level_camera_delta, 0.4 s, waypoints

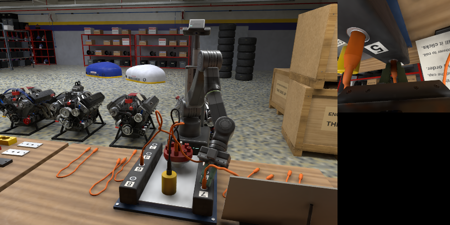R 136 470 699, -40 70 -59, 84 2 -54, 14. Base. Camera 577, 0 29 96, 100 -1 0

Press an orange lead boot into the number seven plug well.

R500500500498500501511
